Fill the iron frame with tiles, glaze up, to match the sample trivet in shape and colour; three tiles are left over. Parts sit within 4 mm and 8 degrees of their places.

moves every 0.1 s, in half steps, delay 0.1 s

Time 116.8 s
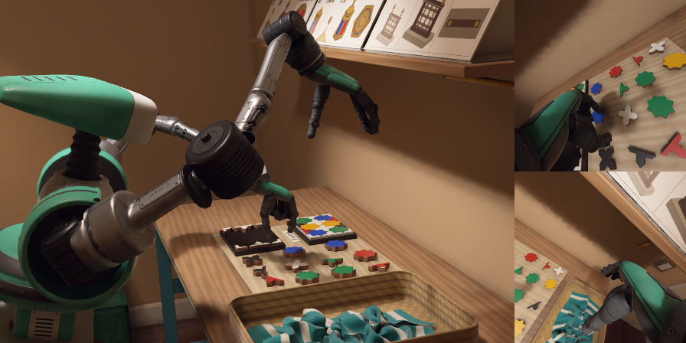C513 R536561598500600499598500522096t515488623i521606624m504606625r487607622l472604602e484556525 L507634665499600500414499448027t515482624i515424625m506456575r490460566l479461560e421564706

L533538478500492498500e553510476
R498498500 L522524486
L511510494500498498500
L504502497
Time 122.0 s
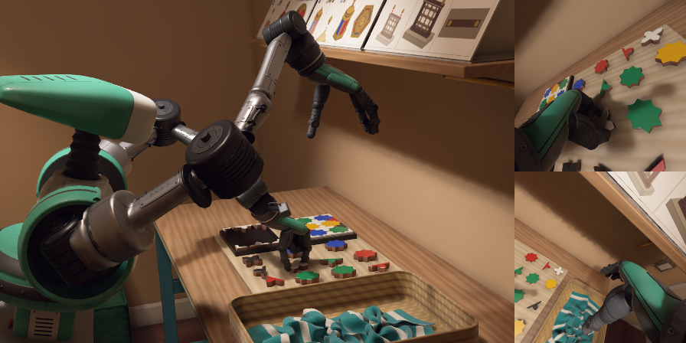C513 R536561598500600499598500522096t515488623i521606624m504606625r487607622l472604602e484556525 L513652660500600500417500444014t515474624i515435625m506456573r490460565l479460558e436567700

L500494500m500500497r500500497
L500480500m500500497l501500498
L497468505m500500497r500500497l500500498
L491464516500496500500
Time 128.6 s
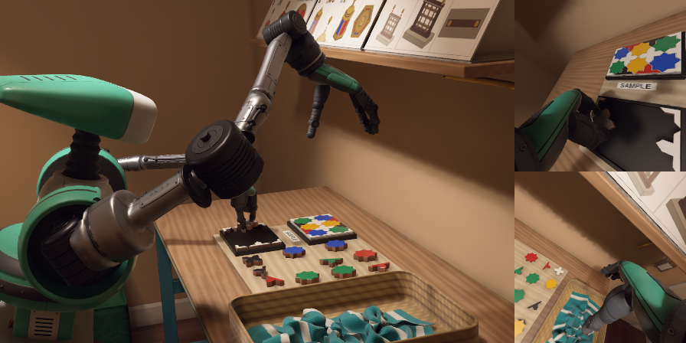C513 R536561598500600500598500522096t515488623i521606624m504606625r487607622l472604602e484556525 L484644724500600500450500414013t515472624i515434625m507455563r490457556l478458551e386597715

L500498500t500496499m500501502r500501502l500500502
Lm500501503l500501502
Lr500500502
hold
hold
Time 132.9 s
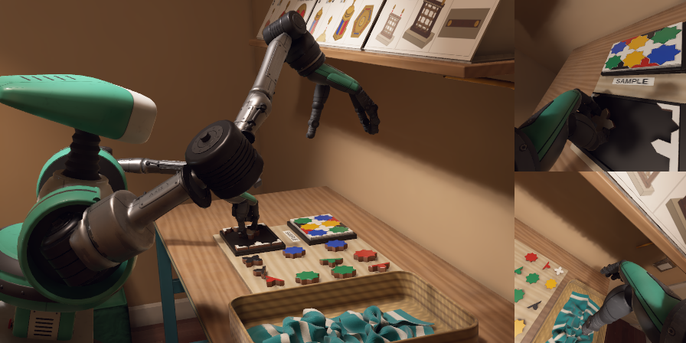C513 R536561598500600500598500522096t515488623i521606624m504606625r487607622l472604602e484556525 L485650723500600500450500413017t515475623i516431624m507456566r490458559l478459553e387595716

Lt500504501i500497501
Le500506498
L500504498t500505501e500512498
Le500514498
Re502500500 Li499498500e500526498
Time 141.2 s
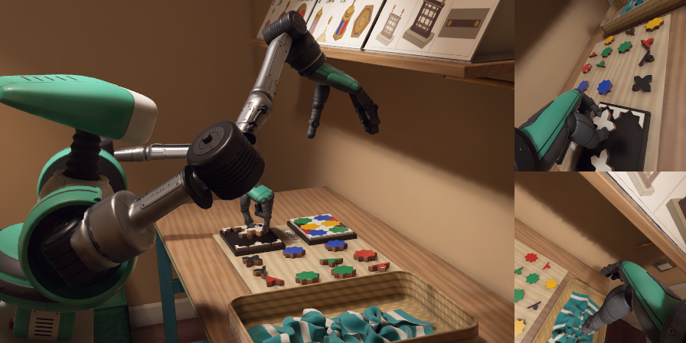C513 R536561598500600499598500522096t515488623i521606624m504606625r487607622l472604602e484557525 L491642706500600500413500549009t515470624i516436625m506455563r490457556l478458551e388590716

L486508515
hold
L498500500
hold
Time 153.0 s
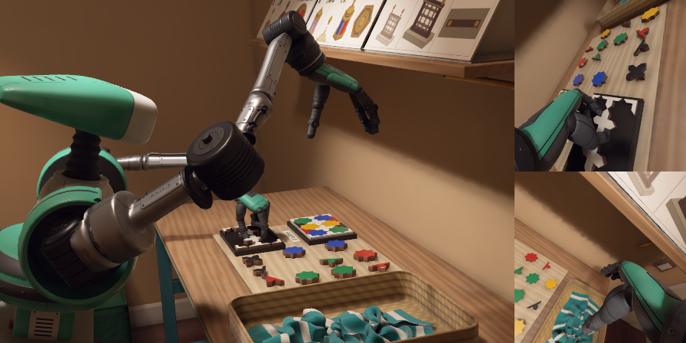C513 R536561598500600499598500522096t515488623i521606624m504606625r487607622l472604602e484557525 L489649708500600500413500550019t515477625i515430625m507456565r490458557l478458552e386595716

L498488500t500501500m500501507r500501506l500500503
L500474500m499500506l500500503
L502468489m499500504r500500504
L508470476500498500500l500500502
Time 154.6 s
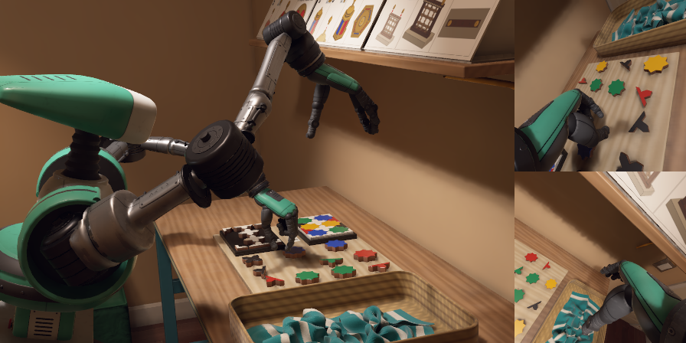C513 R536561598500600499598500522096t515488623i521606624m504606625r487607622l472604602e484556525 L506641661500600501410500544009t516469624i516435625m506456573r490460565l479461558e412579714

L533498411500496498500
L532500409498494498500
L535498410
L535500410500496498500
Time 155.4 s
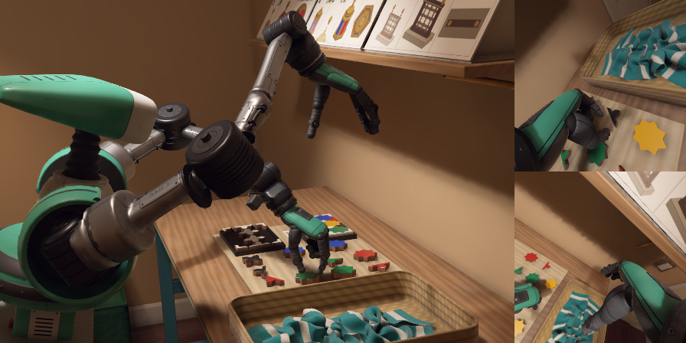C513 R536561598500600499598500522096t515488623i521606624m504606625r487607622l472604602e484556525 L520642624500600500408500539013t515473624i515433626m506456575r490460566l478461559e444570694

L508514478e520510484
L501506492e506512497
L500500500500500500500
hold
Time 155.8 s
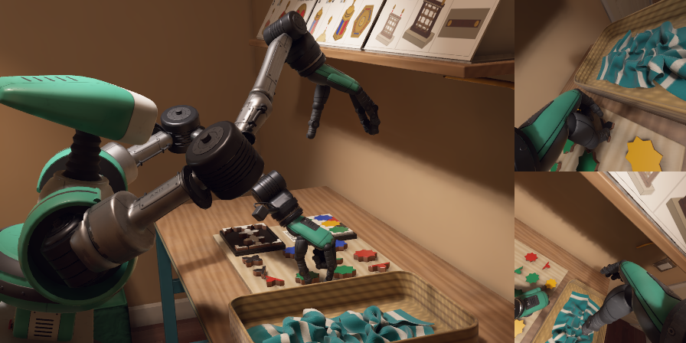C513 R536561598500600499598500522096t515488623i521606624m504606625r487607622l472604602e484557525 L523645616500600500407500538013t515473624i515433626m506456575r490460566l478461559e449571690

L498500500
hold
hold
hold
hold
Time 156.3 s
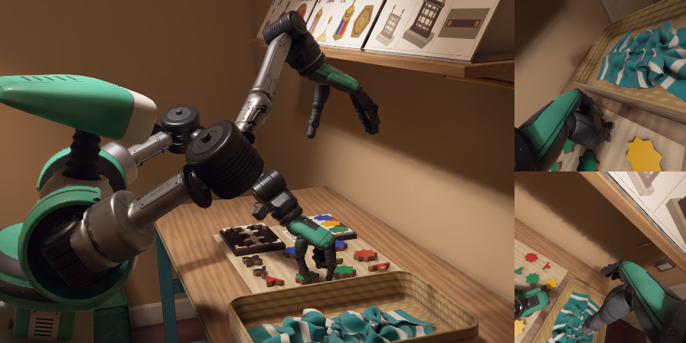C513 R536561598500600499598500522096t515488623i521606624m504606625r487607622l472604602e484556525 L523645617500600500407500538013t515473624i515433626m506456575r490460566l478461559e449571690

L498508500500498500500
L498518500500496500500e506514499
L498528498e507524503
L500532500t500497500i500504500e507526503
L500522500t500495500i500506500
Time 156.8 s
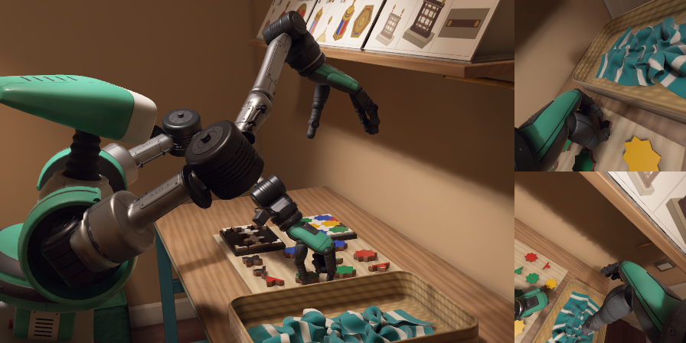C513 R536561598500600499598500522096t515488623i521606624m504606625r487607622l472604602e484557525 L522648617500600500407500536013t515473624i515433626m506456575r490460566l478461559e450574691

L500508500t500495500i500506500
Lt500496500i500507500
Lt500496500i501507500
Lt500498500i501504499
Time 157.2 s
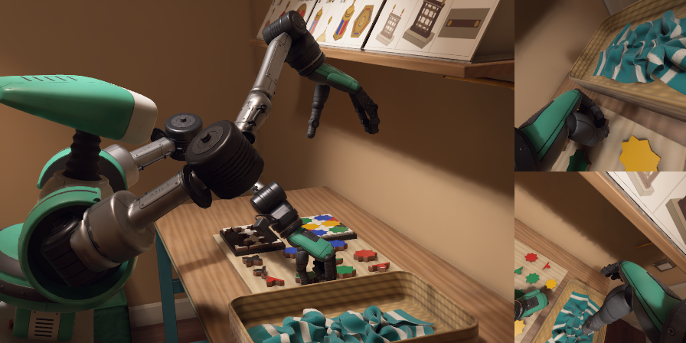C513 R536561598500600500598500522096t515488623i521606624m504606625r487607622l472604602e484556525 L522652616500600500407500536006t515468624i515438626m506456575r490460566l478461559e450576691

Lt500496499i501507498m500500499r500500499
Lt501492497i502511496m500500497r500500497l501500498
Lt501488496i502514495
L498498500m500500497r500500497l501500497
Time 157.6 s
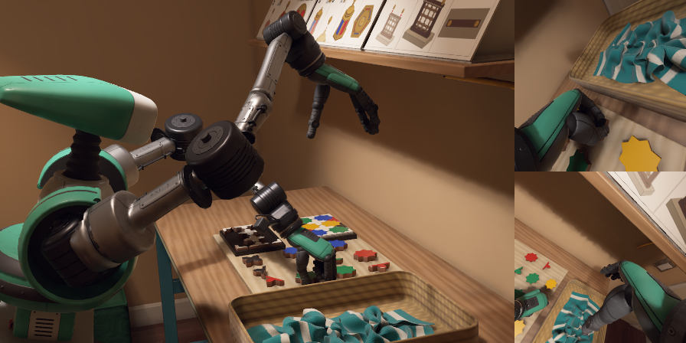C513 R536561598500600499598500522096t515488623i521606624m504606625r487607622l472604602e484557525 L523652616500600500407500536004t515467624i516440626m506456574r490460565l479461559e450576691

L498484500m500500497r500500497
L498470502500498500500i502512496m500500497r500500497l501500498
L492462514500492500500m500500497r500500497l500500498
L485462527500482500500
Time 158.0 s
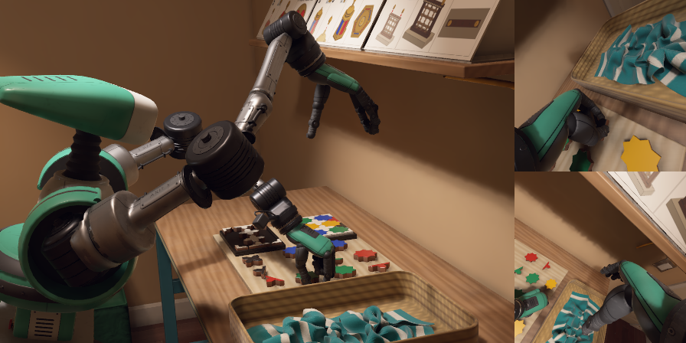C513 R536561598500600499598500522096t515488623i521606624m504606625r487607622l472604602e484557525 L522649617500600500406500535004t515467624i516441626m506456570r490460561l479461556e450574691

L478466547500470500500m500500497r500500497l500500498
L471474564500462500500
L463484578500454500500m500500497r500499498l500499498e452498539
L457494589500446500500e449508542
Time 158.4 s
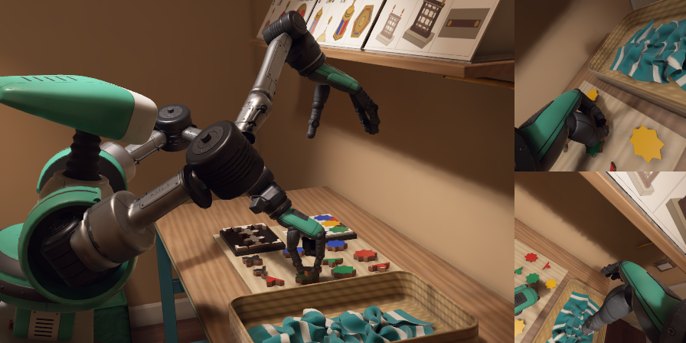C513 R536561598500600500598500522096t515488623i521606624m504606625r487607622l472604602e484557525 L518642626500600500401500516004t515467624i516441626m506455567r491460558l479461553e442570696

L456500593500444502500m500500497l500499499
L456500593500444502500r499499499l500499499
L456500593502442502500
L456500593502442502500
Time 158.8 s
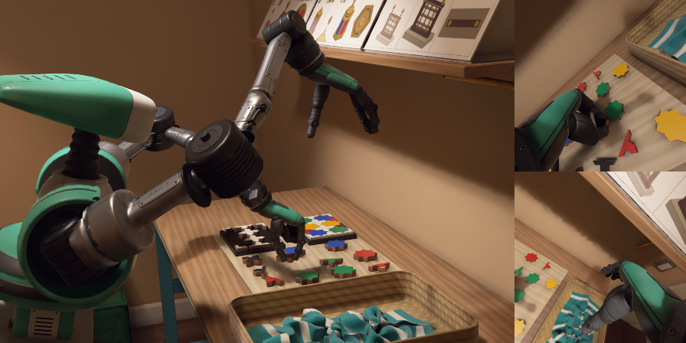C513 R536561598500600500598500522096t515488623i521606624m504606625r487607622l472604602e484556525 L509641646500600499403500475004t515467624i516441626m506455563r490459557l478459552e430572705

L456500593500444502500r500498499l500499499e452516525
L456502593500444502500e452522525
L456502593502444502500e455520520
L456500593502442502500
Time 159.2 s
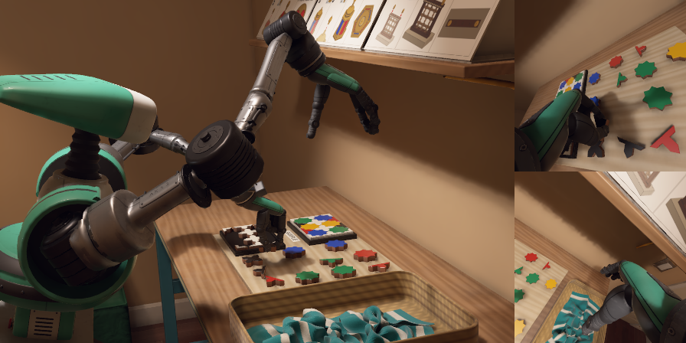C513 R536561598500600500598500522096t515488623i521606624m504606625r487607622l472604602e484556525 L499641667500600499423500437004t515467624i516441626m506455563r490457556l478458551e419575711

L456500593500442502500
L456500593500444502500
L456502593502444502500
L456500595502442502500
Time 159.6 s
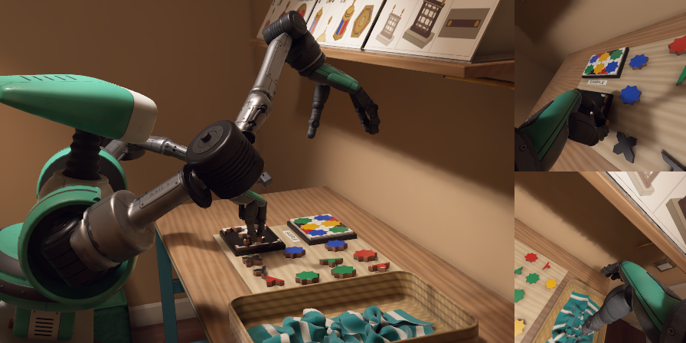C513 R536561598500600500598500522096t515488623i521606624m504606625r487607622l472604602e484556525 L490641687500600499456499410004t515467624i516441626m506455563r490457556l478458550e409579714

L456502593500442502500
L457502591500444502500
L460506584500450502500
L466510573500456502500
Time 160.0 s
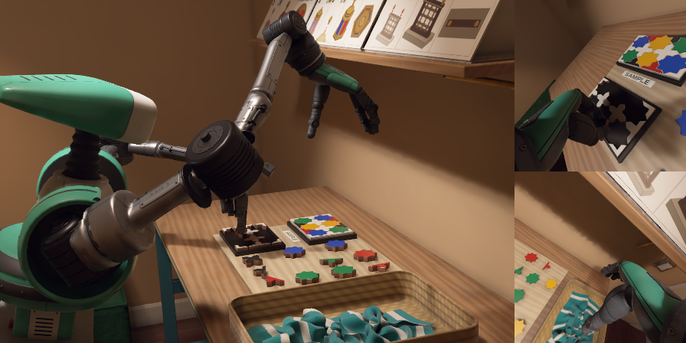C513 R536561598500600500598500522096t515488623i521606624m504606625r487607622l472604602e484556525 L481641705501600499492499400004t515467624i516441626m506455563r490457556l478458550e401584716

L473514556502466502500
L482516538502476502500
L491510520
L497502507500496500500t502488496
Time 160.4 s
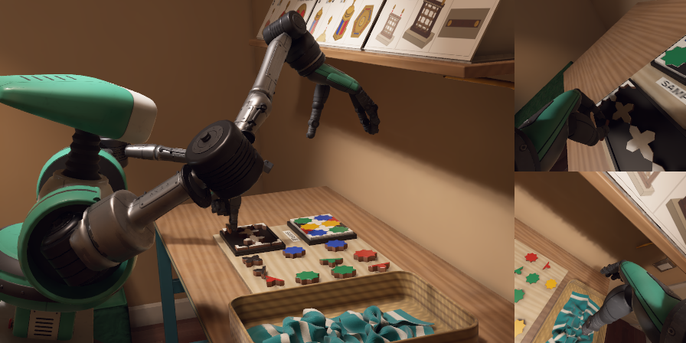C513 R536561598500600499598500522096t515488623i521606624m504606625r487607622l472604602e484556525 L474644720500600500523500403004t515467624i516441626m506455563r490457556l478458550e398586716

hold
hold
hold
L500502500
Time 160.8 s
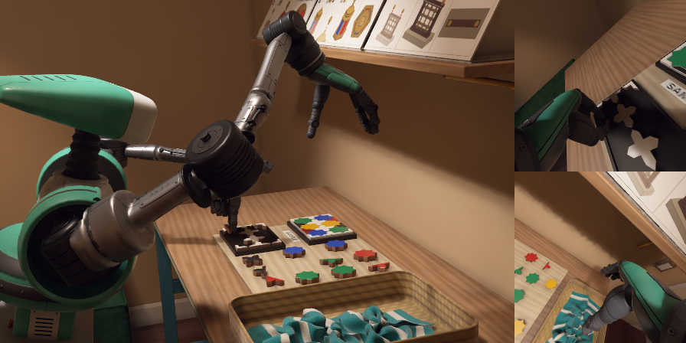C513 R536561598500600499598500522096t515488623i521606624m504606625r487607622l472604602e484556525 L474644721500600500525500403004t515467624i516441626m506455563r490457556l478458550e398586716

L500504500500498500500
L500504498
L500508498
L500510500
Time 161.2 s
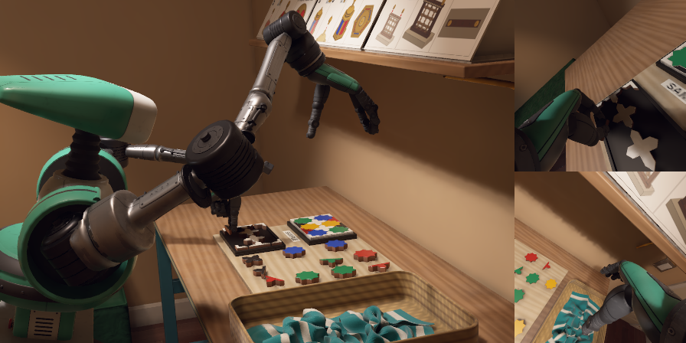C513 R536561598500600499598500522096t515488623i521606624m504606625r487607622l472604602e484556525 L474645721500600500526500403004t516467624i516441626m506455563r490457556l478458550e398586716

L500510500
L500510500
L500510500
L500510500
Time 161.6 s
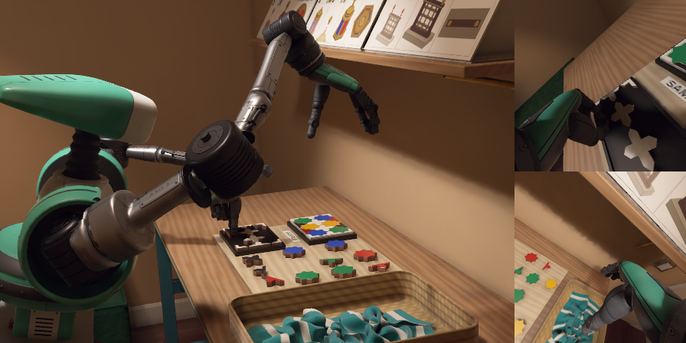C513 R536561598500600499598500522096t515488623i521606624m504606625r487607622l472604602e484556525 L474648720500600500526500403004t516467624i516441626m506455563r490457556l478458550e399586716

L500510500
L500506500e500506498
L498502500e500506498
Le500504498
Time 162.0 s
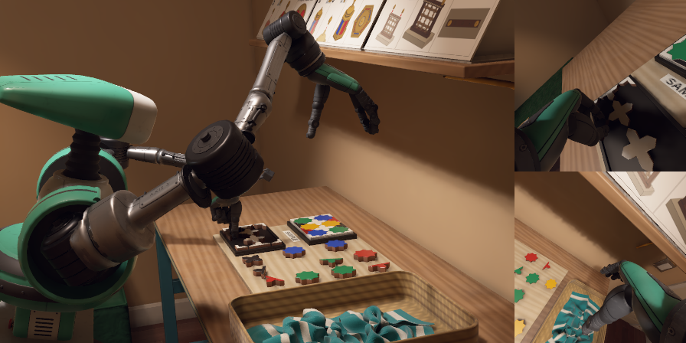C513 R536561598500600499598500522096t515488623i521606624m504606625r487607622l472604602e484556525 L474650721500600500526500403004t516467624i516441626m506455563r490457556l478458550e399586716

hold
L500500498
hold
L500500500t501490497i501509497
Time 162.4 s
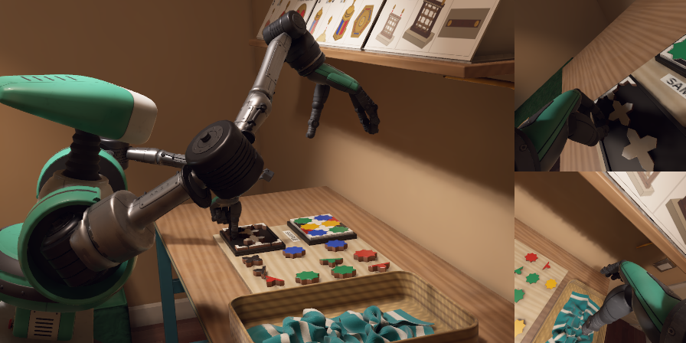C513 R536561598500600499598500522096t515488623i521606624m504606625r487607622l472604602e484556525 L474650721500600500526500403004t516467624i516441626m506455563r490457556l478458550e399587716

Lt501496499i501504499
L498502500t500501500i500499500
Lt500501500i500499500
Lt500501500i500498500
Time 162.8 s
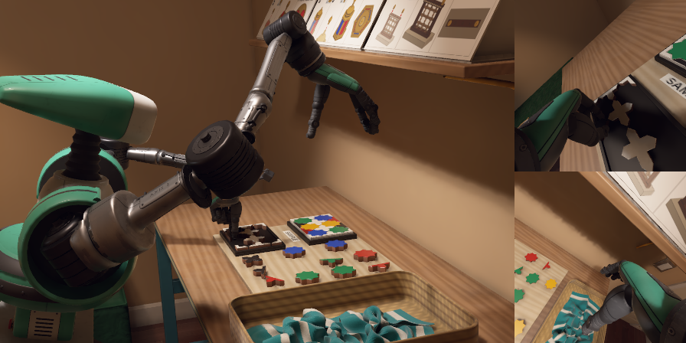C513 R536561598500600499598500522096t515488623i521606624m504606625r487607622l472604602e484556525 L474650721500600500526500403005t516469624i516441626m506455563r490457556l478458550e399587716

Lt500502500i499497500
Lt500503500i499495500
L500500500t500503500i499494500
Lt500499500i499496501
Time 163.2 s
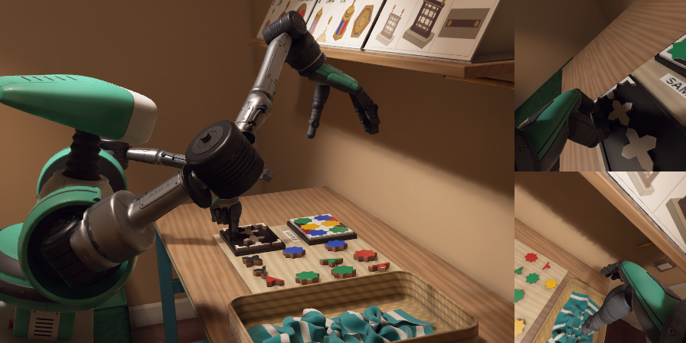C513 R536561598500600500598500522096t515488623i521606624m504606625r487607622l472604602e484556525 L474650720500600500525500403008t515471624i516440625m506455563r490457556l478458550e399587716

L500490500t500501500i499491501m500500502r500501502l500501502
L500476500i499492500m500500504r500501504l500501503
L503468491i500497500m500503506r500503505l501502506
L504468477500502500500i500502500m500501507r500501506l501501503
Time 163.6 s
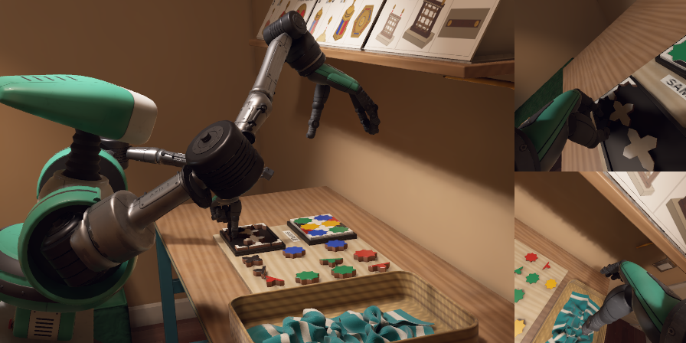C513 R536561598500600499598500522096t515488623i521606624m504606625r487607622l472604602e484556525 L474648720500600500526500403014t515472624i515431626m506456565r490458558l478459552e398587716

L510472455502506500500r500500504l501502503
L515476438502510500500m500499504r500499503l501501503
L520484421500512500500r500500502e542478495
L524492408498514500500m500500502r500500502l500500502e553468488
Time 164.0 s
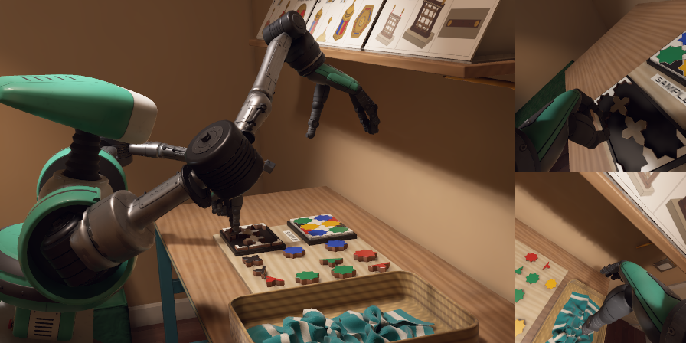C513 R536561598500600499598500522096t515488623i521606624m504606625r487607622l472604602e484556525 L476642712500600501521501402013t515473624i515432626m506457572r490459564l479461557e402583716

L523498402498516500500r500501501e564458480
L525498400500516500500r500501501l500500501e568448474
L525498400500514500500e573450467
L525498402500514500500e573458463
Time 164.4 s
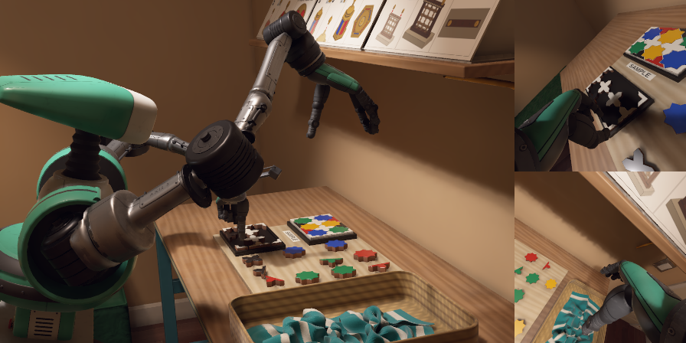C513 R536561598500600499598500522096t515488623i521606624m504606625r487607622l472604602e484556525 L482641691500600501510501401013t515473624i515433626m507457574r490460566l479461559e415574712

L525500402498516500500
L525500402498516500500
L522502409498514500500
L520508417498512500500
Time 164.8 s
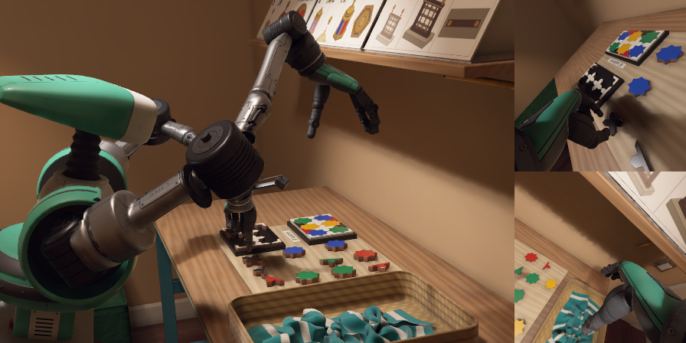C513 R536561598500600499598500522096t515488623i521606624m504606625r487607622l472604602e484556525 L487641669500600501499501400013t515473624i515433626m507457574r490460566l479461559e432566702

L517514434498510500500e550504463
L514518453498508498500
L508514474
L502506489500502500500
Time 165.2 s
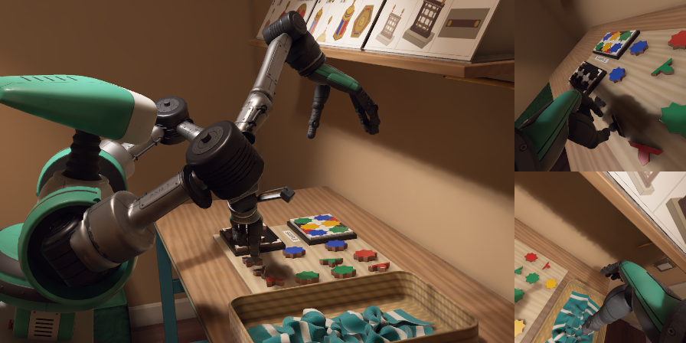C513 R536561598500600499598500522096t515488623i521606624m504606625r487607622l472604602e484557525 L491644654500600500492500400013t515473624i515433626m507457574r490460566l479461559e443566694

hold
hold
hold
hold
hold
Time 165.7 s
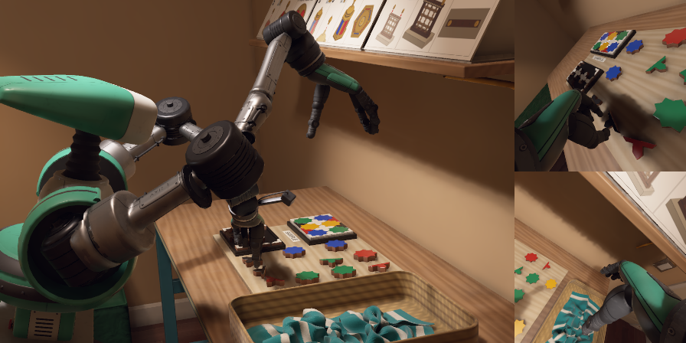C513 R536561598500600499598500522096t515488623i521606624m504606625r487607622l472604602e484557525 L491645653500600500491500400013t515473624i515433626m507457574r490460566l479461559e444566693

L500506500500498500500
L500516500500494500500
L500528500
L500532500t500498500i501505500
L500522500t500495500i501507500
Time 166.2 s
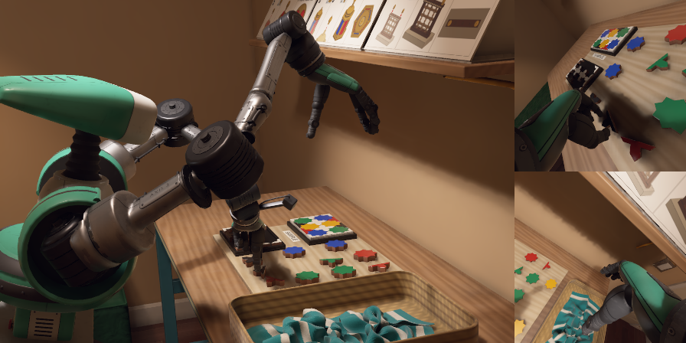C513 R536561598500600499598500522096t515488623i521606624m504606625r487607622l472604602e484557525 L491648653499600500493500400013t515473624i515433626m507457574r490460566l479461559e446567692

L500508500i501507499
L498502500t500496500i501507499
Lt500496500i500506500
Lt500498499i500502499
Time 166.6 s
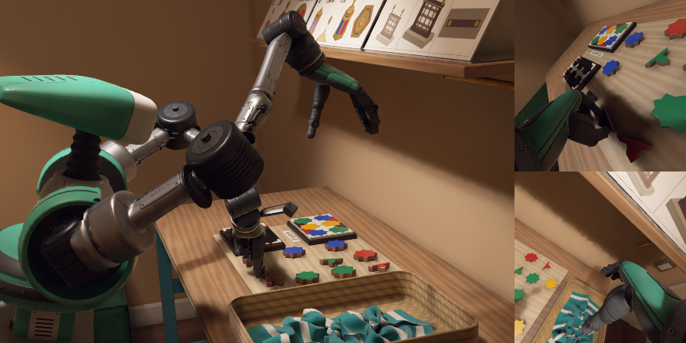C513 R536561598500600499598500522096t515488623i521606624m504606625r487607622l472604602e484557525 L491652653500600500493500400006t515469624i516440625m507457574r490460566l479461559e447568692

Lt500494498i500505498m500500499r500499498l500500499
Lt501490497i502510496m500500497r500500497l501500497
Lt501489497r500500497
L500496500t501489497i502511496m500500497r500500497l501499497
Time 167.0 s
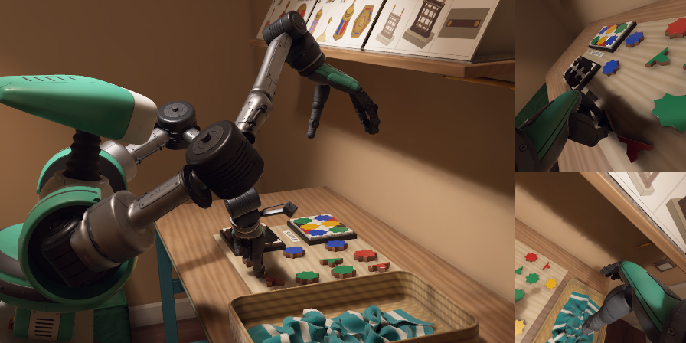C513 R536561598500600499598500522096t515488623i521606624m504606625r487607622l472604602e484557525 L491652653500600500493500400004t515468624i516441625m507457573r490460564l479461558e447568692

L500484500m500500497r500500497
L500470502m500500497r500500497l500500498
L501462514500498500500i501510497m500500497r500500497l500500498
L502464532500494500500
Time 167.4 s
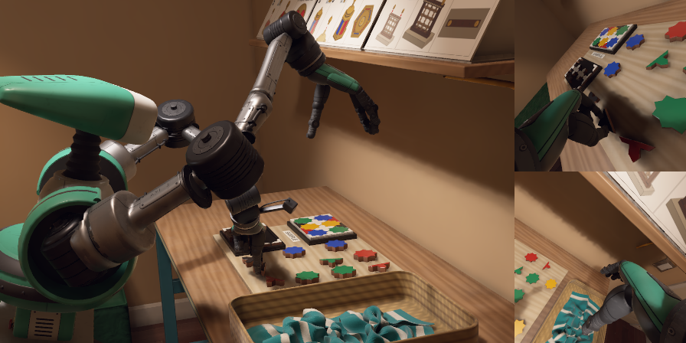C513 R536561598500600499598500522096t515488623i521606624m504606625r487607622l472604602e484557525 L491648653500600500493500400004t515468624i516442625m507457569r490460561l479460555e445567692

L506470554500492500500m500500497r500499497l500499498
L509478572500490500500e458506538
L512486587500486500500m500500497l500499498
L512494599500484500500m500499498r499499499
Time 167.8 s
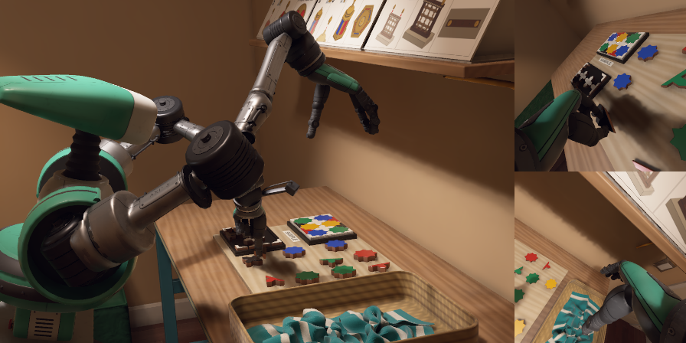C513 R536561598500600500598500522096t515488623i521606624m504606625r487607622l472604602e484556525 L492642664500600500499500400004t515468624i516441625m507457565r490459558l479460552e438566698

L512498603500484500500
L512498603500484498500
L512500603502484500500m500499499r500498499l500499499
L512502601502484500500e475518519
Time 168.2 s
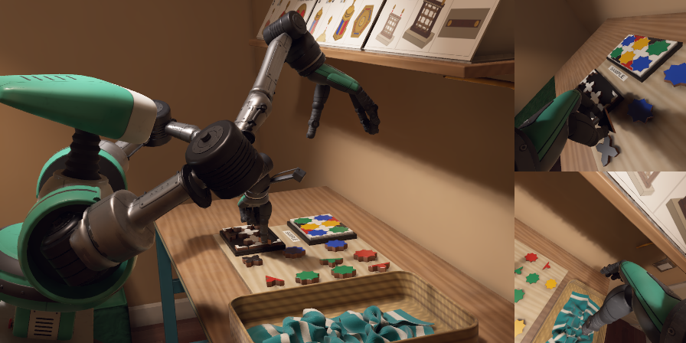C513 R536561598500600500598500522096t515488623i521606624m504606625r487607622l472604602e484556525 L495641686500600499511499401004t515468624i516441625m507456564r490458557l478459551e429568705

L510504592502486500500e480520516
L508510580502488500500
L507514560502490500500
L507514539502494498500
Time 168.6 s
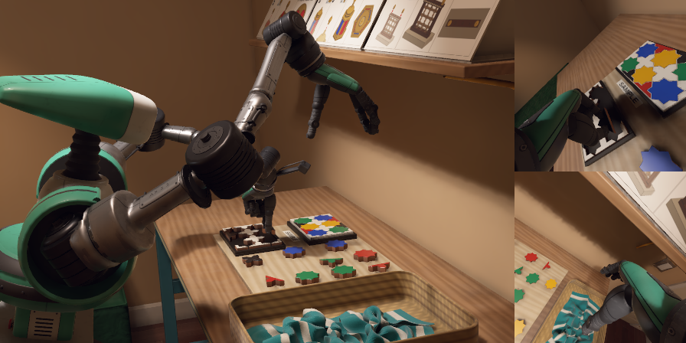C513 R536561598500600499598500522096t515488623i521606624m504606625r487607622l472604602e484557525 L497643707499600500522500402005t515468624i516441625m507455563r490457556l478458550e425572708

L504510520
L499502506500498500500
hold
hold
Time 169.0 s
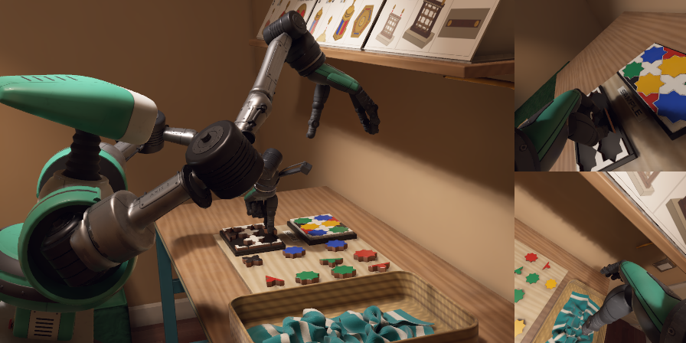C513 R536561598500600499598500522096t515488623i521606624m504606625r487607622l472604602e484556525 L498645712500600500525500403005t515468624i516441625m507455563r490457556l478458550e425573708

hold
L500500498
L501502494500498500500
L501506494
L499508496
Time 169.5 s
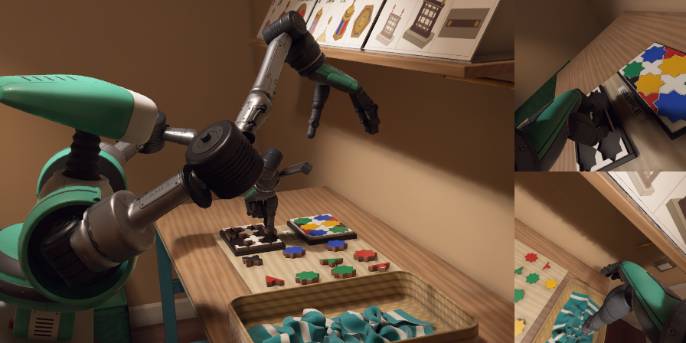C513 R536561598500600499598500522096t515488623i521606624m504606625r487607622l472604602e484556525 L498645712500600500525500403005t515468624i516441625m507455563r490457556l478458550e425573708

L498510500
L500510500
L500510500
L500510500
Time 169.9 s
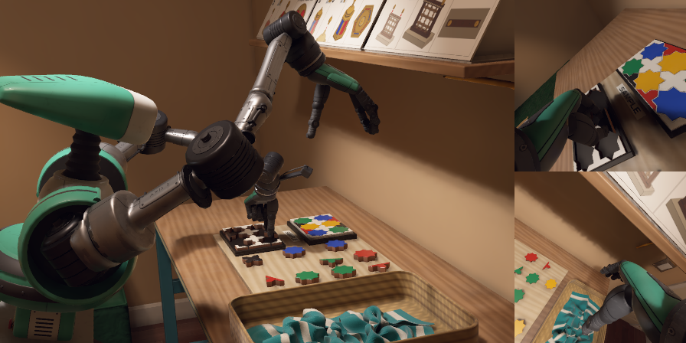C513 R536561598500600499598500522096t515488623i521606624m504606625r487607622l472604602e484556525 L498647711500600500526500403005t515468624i516441625m507455563r490457556l478458550e426574708

L500510500
L500510500
L498508500
L498504500
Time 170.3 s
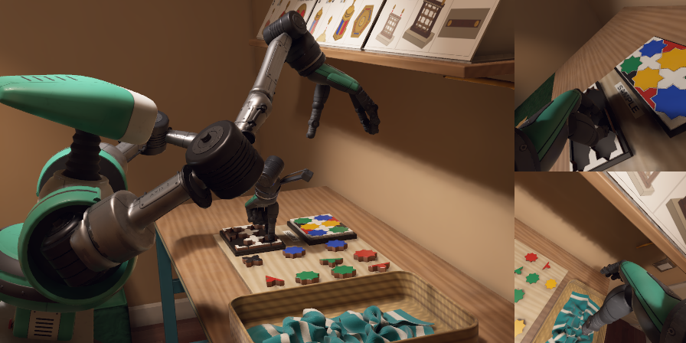C513 R536561598500600499598500522096t515488623i521606624m504606625r487607622l472604602e484556525 L499650712500600500526500403005t515468624i516441625m507455563r490457556l478458550e426574708

L500502500
hold
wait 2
L500502498t500494498i501505498
Lt501500500i500500501
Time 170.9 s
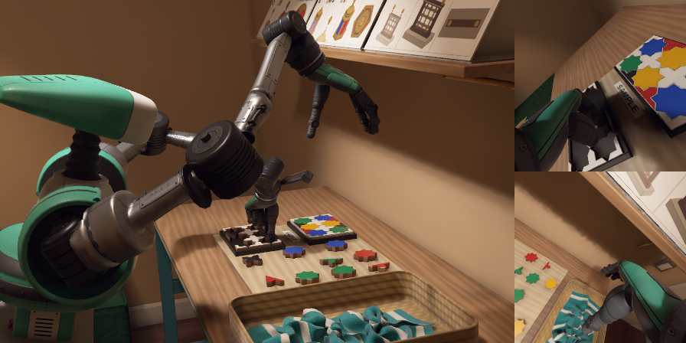C513 R536561598500600500598500522096t515488623i521606624m504606625r487607622l472604602e484556525 L498650712500600500526500403005t515468624i516441625m507455563r490457556l478458550e427575708

Lt500501500i500499500
Lt500502500i500498500
Lt500502500
Lt500503500i499497500
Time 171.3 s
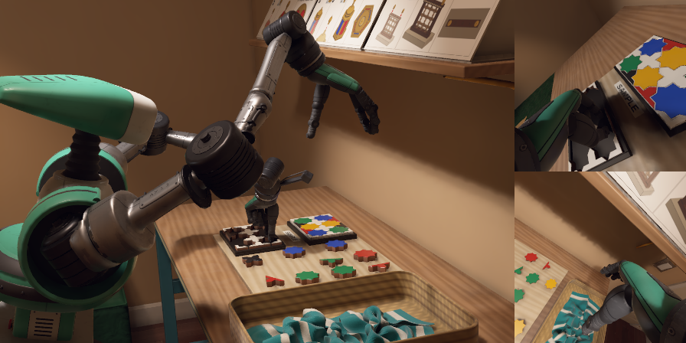C513 R536561598500600500598500522096t515488623i521606624m504606625r487607622l472604602e484556525 L498650711500600500526500403008t515470624i516440625m507455563r490457556l478458550e427574708

Li499496500
L500500502i499495500
L498486502t500503500i499491500m500500502r500500503l500501501
L498472498i499492500m500501507r500502506l501502505
